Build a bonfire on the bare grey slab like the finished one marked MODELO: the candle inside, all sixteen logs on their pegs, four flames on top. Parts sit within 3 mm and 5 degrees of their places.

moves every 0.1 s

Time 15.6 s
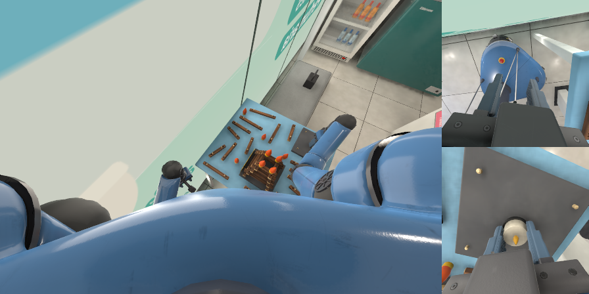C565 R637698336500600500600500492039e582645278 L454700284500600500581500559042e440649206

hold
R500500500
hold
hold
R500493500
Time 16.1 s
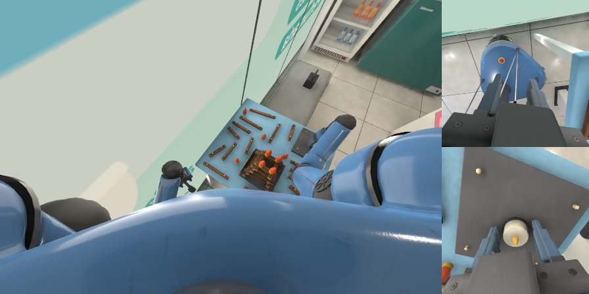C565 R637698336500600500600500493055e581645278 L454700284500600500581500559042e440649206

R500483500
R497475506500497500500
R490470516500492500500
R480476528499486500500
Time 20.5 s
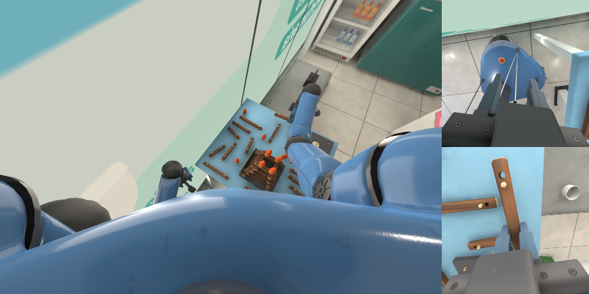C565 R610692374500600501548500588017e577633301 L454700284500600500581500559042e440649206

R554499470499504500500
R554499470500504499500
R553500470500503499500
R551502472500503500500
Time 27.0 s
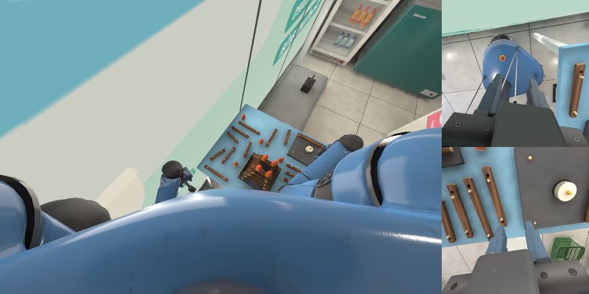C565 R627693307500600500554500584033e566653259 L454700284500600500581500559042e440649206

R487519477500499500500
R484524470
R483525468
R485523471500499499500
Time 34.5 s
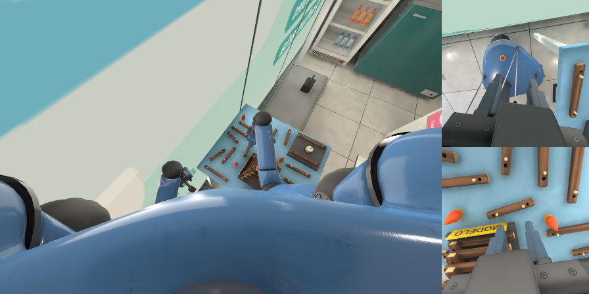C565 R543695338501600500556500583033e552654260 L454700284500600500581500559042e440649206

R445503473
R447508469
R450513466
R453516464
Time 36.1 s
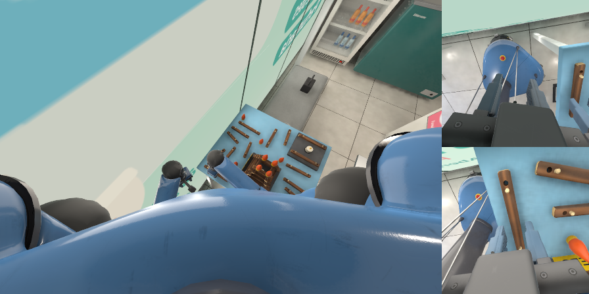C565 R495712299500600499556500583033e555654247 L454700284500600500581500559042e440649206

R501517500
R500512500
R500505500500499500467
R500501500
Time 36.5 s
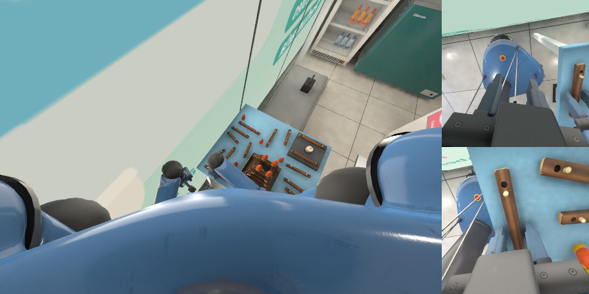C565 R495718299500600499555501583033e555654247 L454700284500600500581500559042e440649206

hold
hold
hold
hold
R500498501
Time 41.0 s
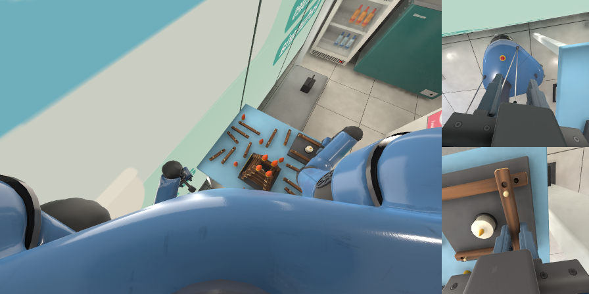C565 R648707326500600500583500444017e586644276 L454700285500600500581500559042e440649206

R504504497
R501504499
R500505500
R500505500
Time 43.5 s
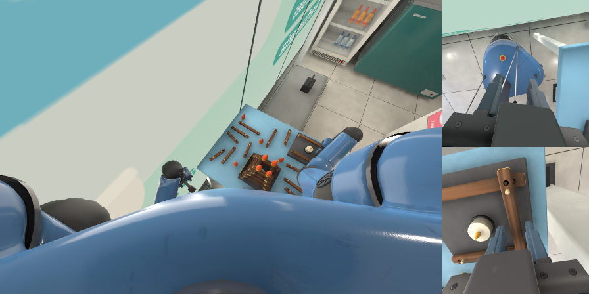C565 R648707326500600500583500444033e586644276 L454700284500600500581500559042e440649206

R467478517500486500500
R454485524500480500500
R448494527500477501500
R445501528500475501500
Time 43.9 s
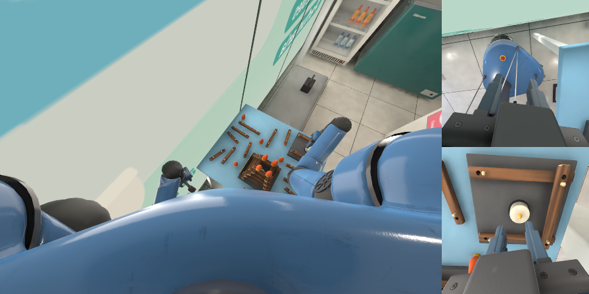C565 R630700336500600500595500469033e577647276 L454700284500600500581500559042e440649206

R445504529500475500500
R446506529500476500500
R446506528500476501500
R446506528500476501500
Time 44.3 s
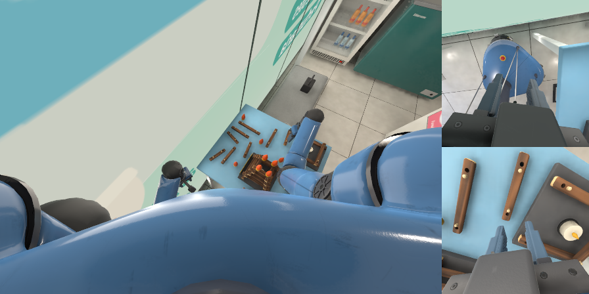C565 R606702348500600499600500507033e568648278 L454700284500600500581500559042e440649206

R446506528501476501500
R446506528501476501500
R446506528500476501500
R446506528500475500500
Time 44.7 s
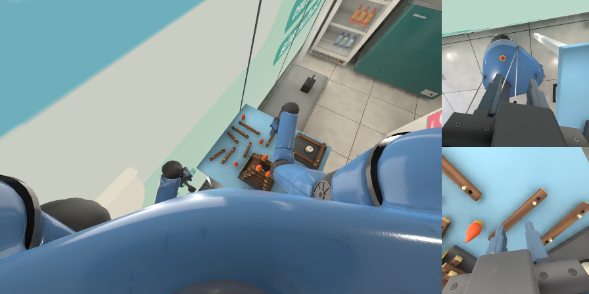C565 R581705361500600499590500543033e562647284 L454700284500600500581500559042e440649206

R446506529501475500500
R448505528501477501500
R451505526500479501500
R460504521500482501500
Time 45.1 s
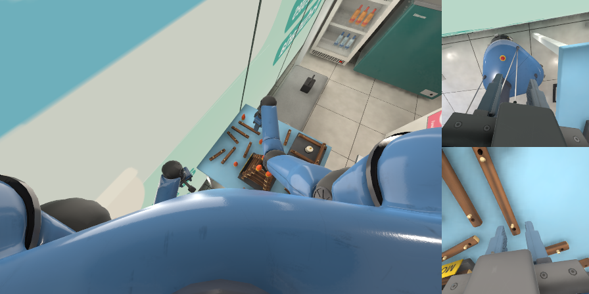C565 R558708373500600499569500572033e555642294 L454700284500600500581500559042e440649206

R472502514501487500500
R485501508501493500500
R495500503
R500499500500500501500
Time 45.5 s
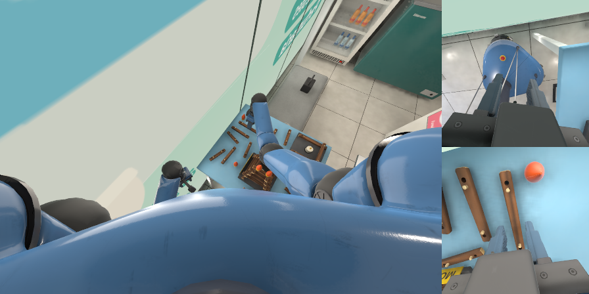C565 R550709377500600500559500581033e552639298 L454700284500600500581500559042e440649206

hold
hold
R500500500
R500502500
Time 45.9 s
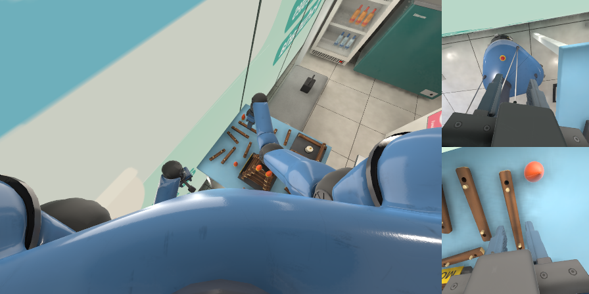C565 R550709378500600500559500581033e552639298 L454700284500600500581500559042e440649206

R500509499
R501516499
R501519500
R500517500
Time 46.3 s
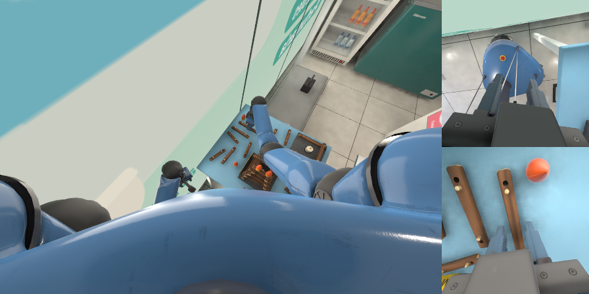C565 R550715377500600500559501581033e552639300 L454700284500600500581500559042e440649206

R500511500
R500505500500500500467
hold
hold
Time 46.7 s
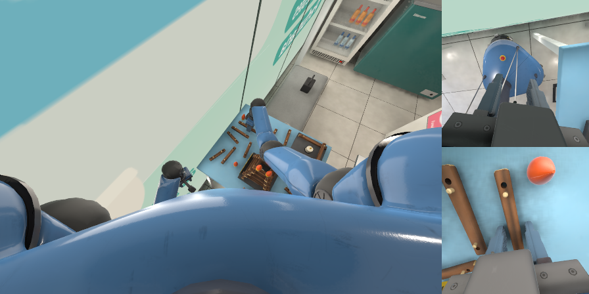C565 R550718377500600500559501581033e552638301 L454700284500600500581500559042e440649206

hold
hold
hold
hold
hold
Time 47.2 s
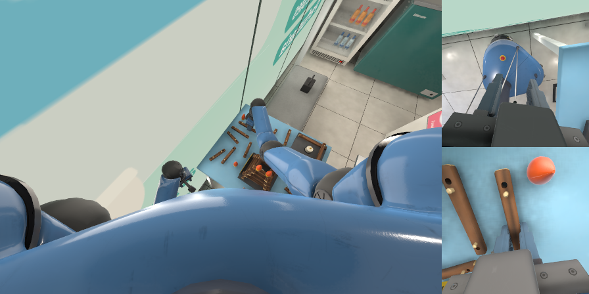C565 R550718377500600500559501581017e552638300 L454700284500600500581500559042e440649206

hold
hold
R500497500
R501488499500501500500
R504477498500503500500
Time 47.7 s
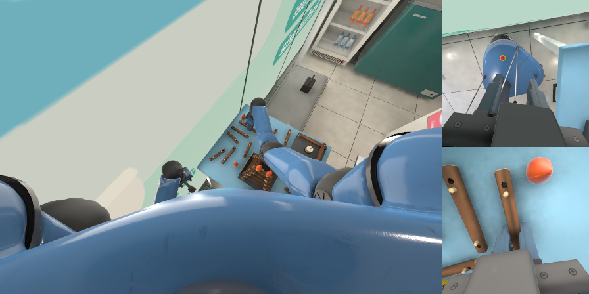C565 R550716377500600500560500580017e552639299 L454700284500600500581500559042e440649206

R512465494500508500500
R522459490500514500500
R533470484499521500500
R542485481499527500500
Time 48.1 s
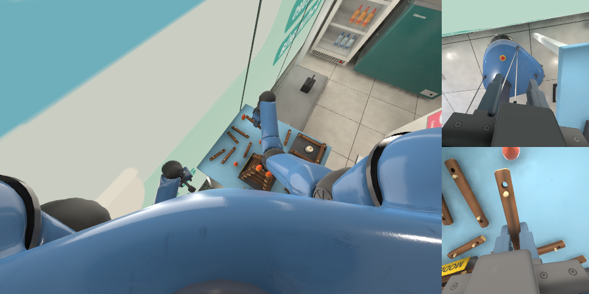C565 R560701373500600500575500566017e556643293 L454700284500600500581500559042e440649206

R546496480499529500500
R546502479499529500500
R545504479500529499500
R545504479500529499500
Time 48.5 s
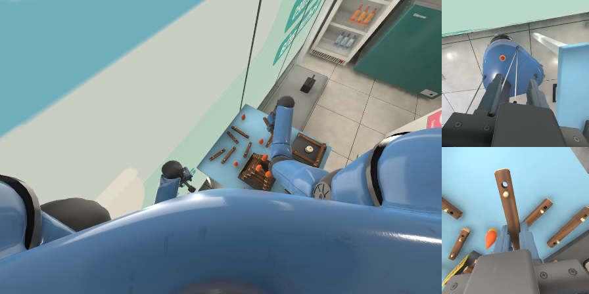C565 R580700364499600500596501526017e562646286 L454700284500600500581500559042e440649206

R545503479500529499500
R545503480500529500500
R545504480500529500500
R544505480499529499500
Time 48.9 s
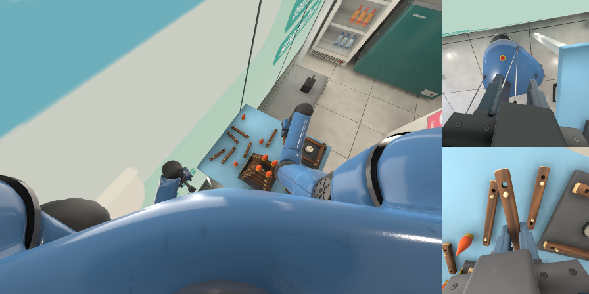C565 R600702355499600500598501481017e568647282 L454700284500600500581500559042e440649206

R542506481499527499500
R537506483500524500500
R527505487500518500500
R517503492500511499500
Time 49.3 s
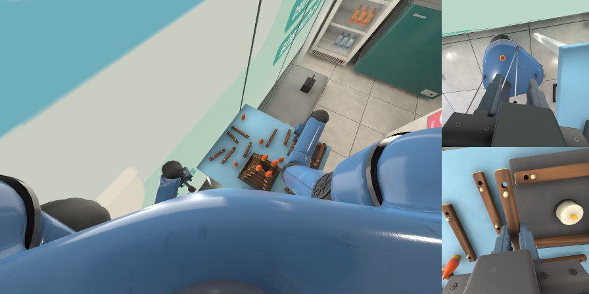C565 R616705347499600500585501447017e573646280 L454700284500600500581500559042e440649206

R508501497500505499500
hold
hold
hold
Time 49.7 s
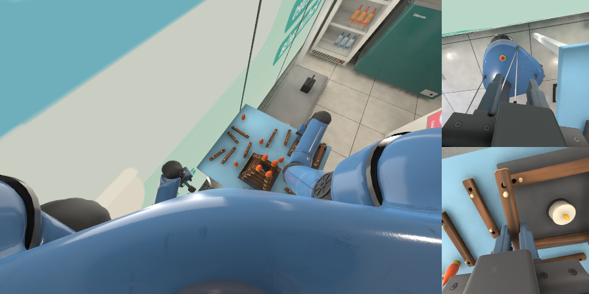C565 R618705346500600500582500443017e574646280 L454700284500600500581500559042e440649206

R505501496
R511502492
R511504492
R508505494
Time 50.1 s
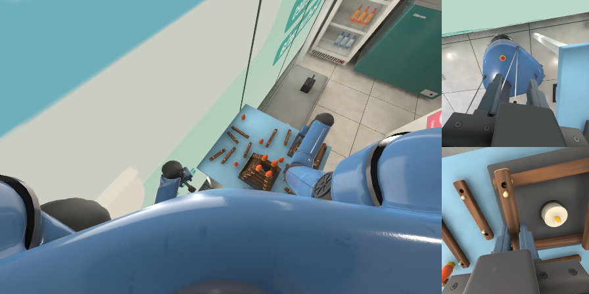C565 R622706344500600500582500443017e575646279 L454700284500600500581500559042e440649206

R504504497500499500500
R501504499
R500504500
R500505500
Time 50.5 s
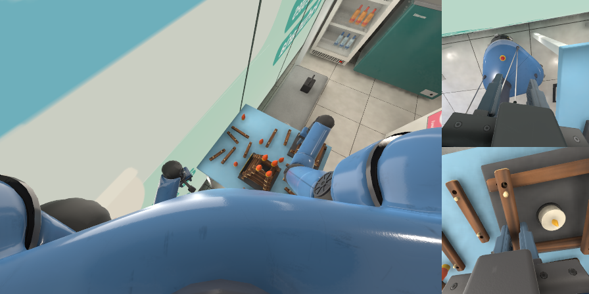C565 R623708343500600500583500444017e576646279 L454700284500600500581500559042e440649206

R500505500
R500505500
hold
hold
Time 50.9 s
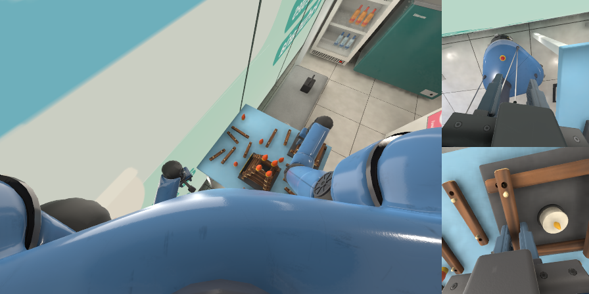C565 R623710343500600500583500444017e576646279 L454700284500600500581500559042e440649206

R500501500500501500516
hold
R500501500500500500500
hold
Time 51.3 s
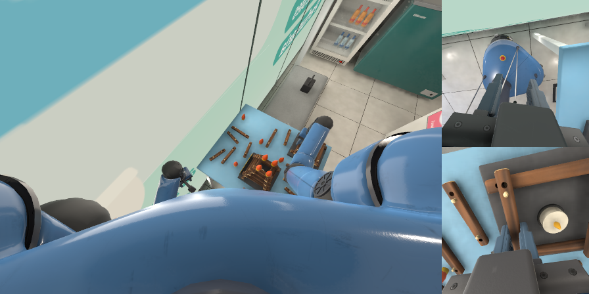C565 R623710343500600500583500444018e576646279 L454700284500600500581500559042e440649206

hold
hold
R499499499
R499494499
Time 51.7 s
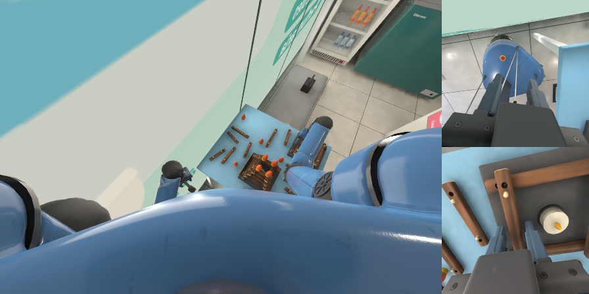C565 R623710343500600500583500444033e576646279 L454700284500600500581500559042e440649206

R499488500
R494483503
R485482506
R472489511
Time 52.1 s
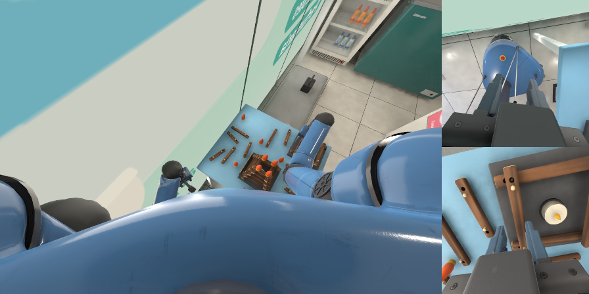C565 R619704344500600500583500444033e574647279 L454700284500600500581500559042e440649206

R461498516500499500500
R453505518
R449508520500499500500
R450510519
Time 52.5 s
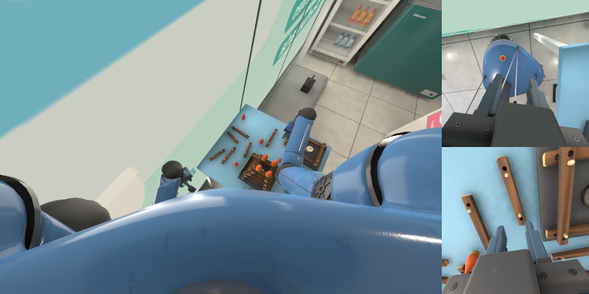C565 R600705352500600500583500445033e567648280 L454700284500600500581500559042e440649206

R455510517500499501500
R467507513
R479504508
R490502504
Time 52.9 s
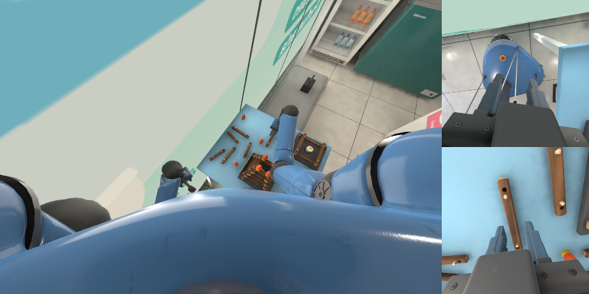C565 R584708358500600499584500446033e563648282 L454700284500600500581500559042e440649206

hold
hold
R500499500
hold
hold
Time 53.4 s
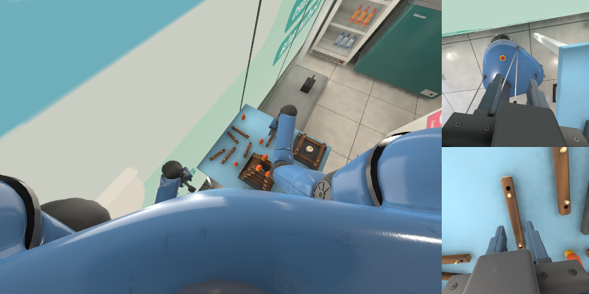C565 R584708359500600500584500446033e562647282 L454700284500600500581500559042e440649206

R500509500
R500517499
R500519499
R500517500
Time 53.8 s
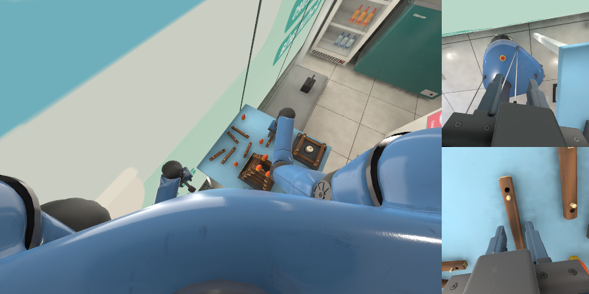C565 R584715358499600499584500446033e562647282 L454700284500600500581500559042e440649206

R500511500
R500504500501499499467
R500501500
R500500500500500500500
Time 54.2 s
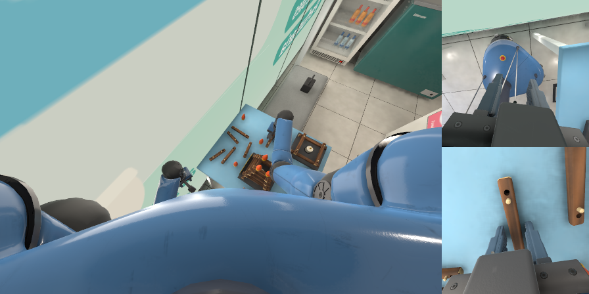C565 R584718358500600500584500446033e562647282 L454700284500600500581500559042e440649206

hold
hold
hold
R501499500500499500500
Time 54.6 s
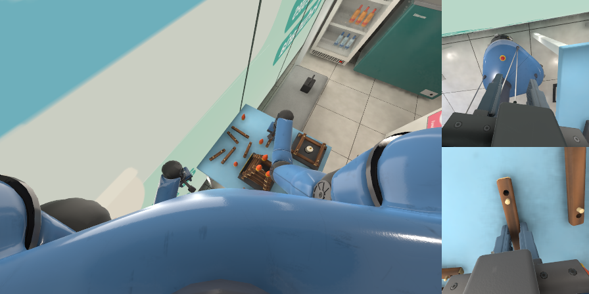C565 R584718358500600500584500446017e562647282 L454700284500600500581500559042e440649206

R507492498500495500500
R515483496500489500500
R525476493500481500500
R534472491500474500500
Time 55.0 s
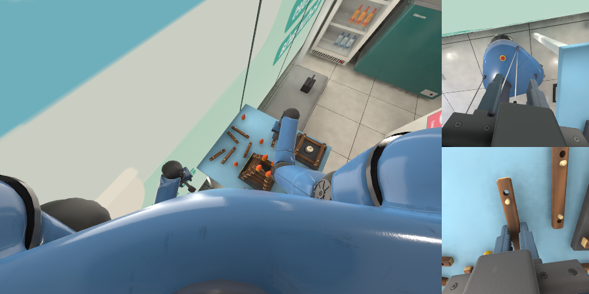C565 R590711357500600500592500462017e564648281 L454700284500600500581500559042e440649206

R538474489499471500500
R540479489499470500500
R540484490500470500500
R539488490500470499500
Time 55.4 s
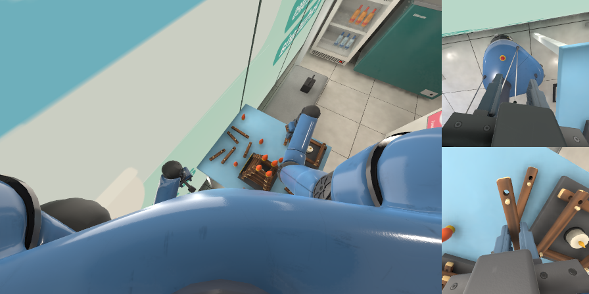C565 R608701352499600500600501506017e571646281 L454700284500600500581500559042e440649206

R540492490500470499500
R540496489500470500500
R539498489500470500500
R539499490500470499500
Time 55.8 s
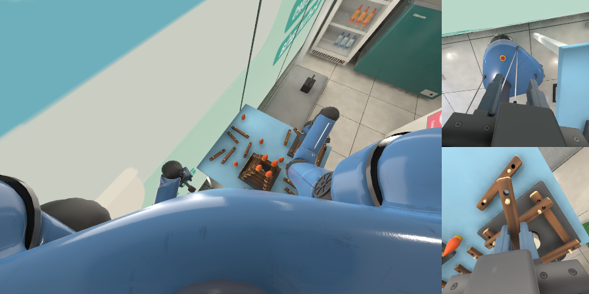C565 R625699347499600500586501551017e579644283 L454700284500600500581500559042e440649206

R537502490500471499500
R534505491500474499500
R526505494500481499500
R516503496500487500500
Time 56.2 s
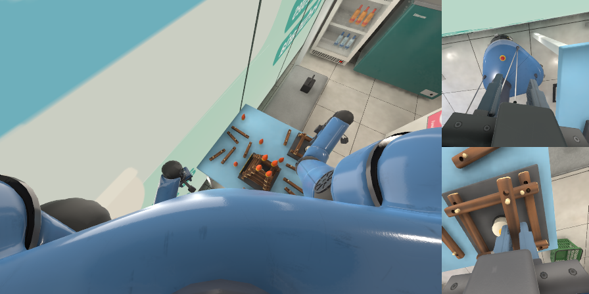C565 R640701343500600500561500579017e586640285 L454700284500600500581500559042e440649206

R507501498500493500500
R501500499
hold
hold
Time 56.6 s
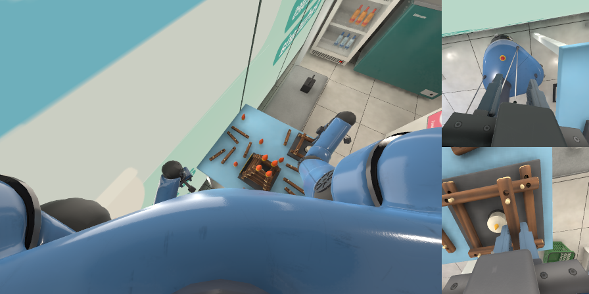C565 R642701343500600500556500583017e587639285 L454700284500600500581500559042e440649206

R504501506
R508502511
R508503511
R506505508
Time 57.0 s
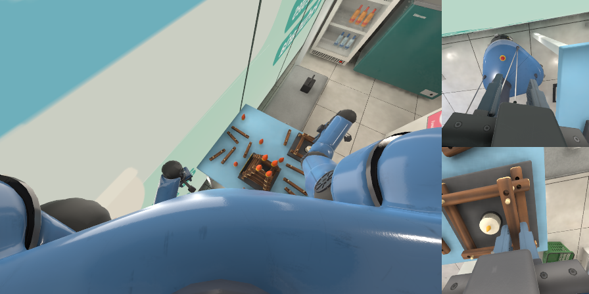C565 R644702346500600500556500583017e590636288 L454700284500600500581500559042e440649206

R503505504
R501503501
R500504499
R500505499
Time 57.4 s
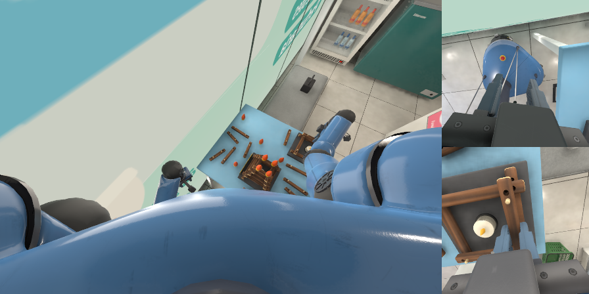C565 R645705347500600500556500583017e592635290 L454700284500600500581500559042e440649206

R500505500
R500505500
hold
hold
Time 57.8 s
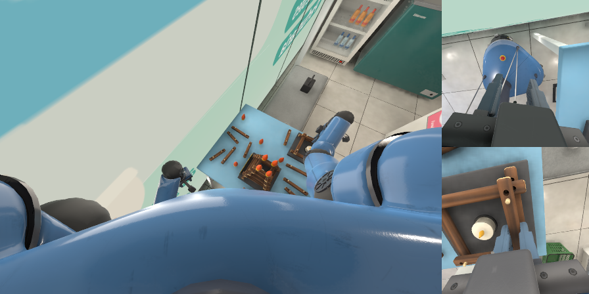C565 R646706347500600500556500583017e592634290 L454700284500600500581500559042e440649206

R500502500500500500516
hold
hold
hold
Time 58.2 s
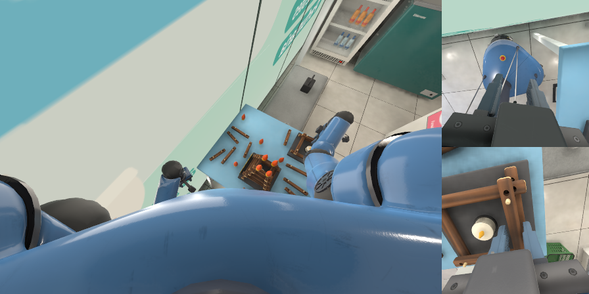C565 R645707347500600500556500583033e592634290 L454700284500600500581500559042e440649206

hold
hold
R499497500
R496489499
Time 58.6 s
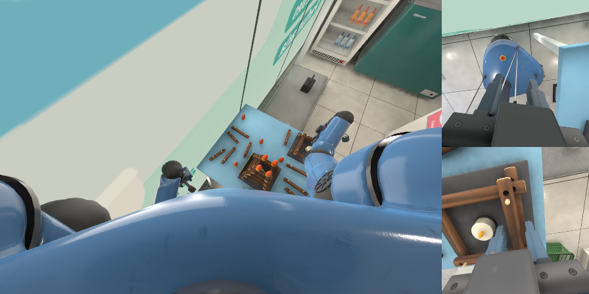C565 R645706347500600500556500583033e592635290 L454700284500600500581500559042e440649206

R490481499
R473478499
R456480498
R446489496
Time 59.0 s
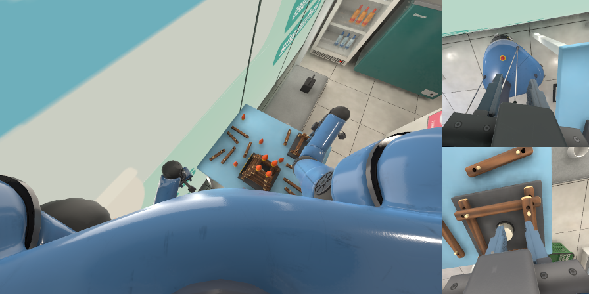C565 R631697347500600500556499583033e583641285 L454700284500600500581500559042e440649206

R441496496
R440500497
R440501497
R440502497
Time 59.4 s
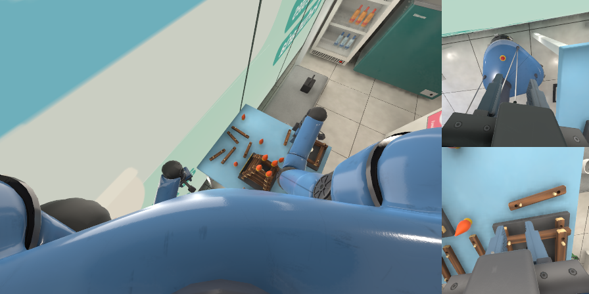C565 R604697345500600500556500583033e569649276 L454700284500600500581500559042e440649206

R440501496
R441501496
R441501497
R443501497
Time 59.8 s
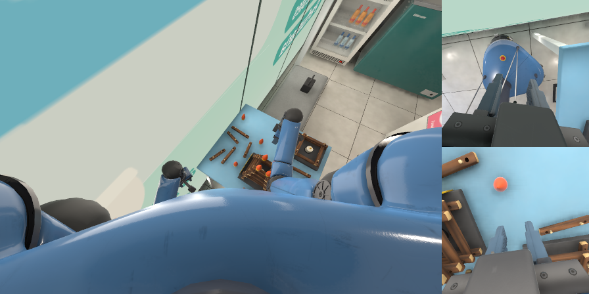C565 R579697344501600500556500583033e559652269 L454700284500600500581500559042e440649206

R449501497
R461501498
R474500499
R487501499
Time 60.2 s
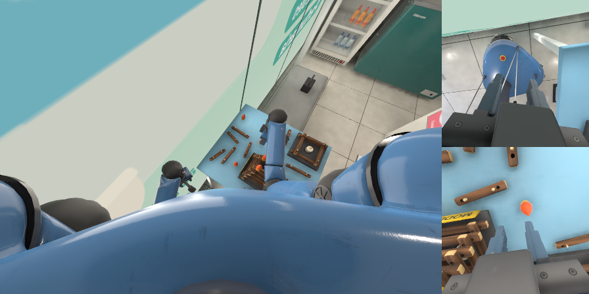C565 R563697343500600500556500583033e555653265 L454700284500600500581500559042e440649206

hold
hold
hold
B500500497
